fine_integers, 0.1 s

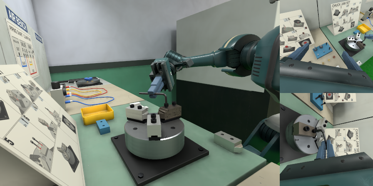R 499 -76 155, 62 65 -44, 35 27 90, 5. L 393 318 318, 76 -25 -60, -40 -91 -13, 110. Base. Camera 624 343 263, -19 -95 -24, -98 21 -6
49941,-7550,15499,9640,21981,14102,544,39323,31761,31802,26745,-6604,13663,11000,0,0,0

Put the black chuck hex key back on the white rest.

49942,-7546,16008,9626,22035,13993,19,39324,31757,31805,26746,-6604,13662,11000,-6,-6,0
